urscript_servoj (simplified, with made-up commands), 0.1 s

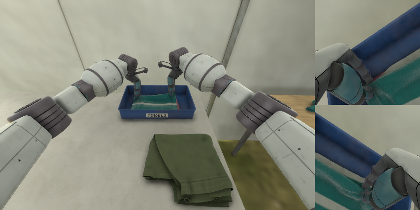R joints 104 19 -64 59 55 -85 35, 944 -91 84, -33 0 -94, 94 -1 -33, 0, tips 22 49 152, 30 69 154, 6 67 153. L joints 102 22 -65 58 56 -78 31, 960 142 50, -29 0 -96, -96 0 29, 4, tips 22 -47 152, 30 -72 155, 6 -71 154. Torso joints 395. Base. Head 0 39. Camera 235 0 556, 78 0 -63, 0 -100 0
right: servoj([1.8135, 0.3237, -1.1128, 1.0248, 0.9679, -1.4778, 0.6131])
right: rq_move(255)
right: set_thumb([0.022, 0.049, 0.152])
right: set_index([0.030, 0.069, 0.154])
right: set_middle([0.006, 0.067, 0.153])
left: servoj([1.7865, 0.3826, -1.1365, 1.0042, 0.9764, -1.3696, 0.5454])
left: rq_move(247)
left: set_thumb([0.022, -0.047, 0.152])
left: set_index([0.030, -0.072, 0.155])
left: set_middle([0.006, -0.071, 0.154])
set_torso([0.395])
set_base([0.000, 0.000, 0.0000])
set_head([0.0011, 0.6809])

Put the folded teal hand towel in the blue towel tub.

right: servoj([1.8151, 0.3235, -1.1116, 1.0244, 0.9704, -1.4821, 0.6100])
right: set_thumb([0.024, 0.070, 0.144])
right: set_index([0.029, 0.054, 0.148])
right: set_middle([0.006, 0.063, 0.151])
left: servoj([1.7830, 0.3880, -1.1366, 1.0167, 0.9668, -1.3581, 0.5534])
left: rq_move(234)
left: set_thumb([0.022, -0.042, 0.153])
left: set_index([0.029, -0.074, 0.155])
left: set_middle([0.006, -0.074, 0.155])
set_base([0.000, 0.000, -0.0001])
